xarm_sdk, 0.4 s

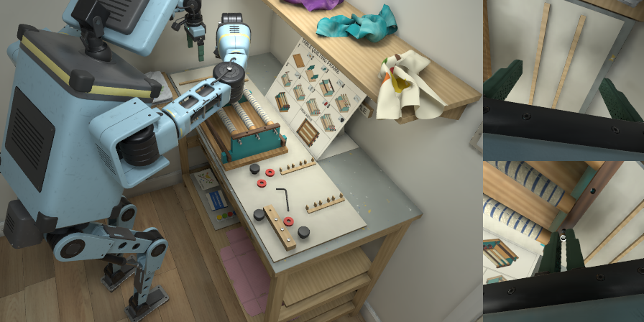R 618 -7 169, -1 0 -100, -45 89 0, 9. L 624 216 171, 0 0 -100, 29 96 0, 110. Base. Camera -256 -940 992, 50 49 -71, 72 -69 3
right.set_servo_cartesian([618.1, -7.4, 168.7, 180.0, -0.4, -153.4])
right.set_gripper_position(67)
left.set_servo_cartesian([624.0, 216.4, 171.1, -180.0, 0.0, 162.9])
left.set_gripper_position(847)
base.move(0.0, 0.0, 0.0)

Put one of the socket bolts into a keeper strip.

right.set_servo_cartesian([619.7, -5.9, 166.8, 179.9, 0.1, -153.1])
right.set_gripper_position(0)
left.set_servo_cartesian([623.9, 215.8, 171.2, -180.0, 0.0, 162.9])
base.move(0.1, -0.2, 0.0)
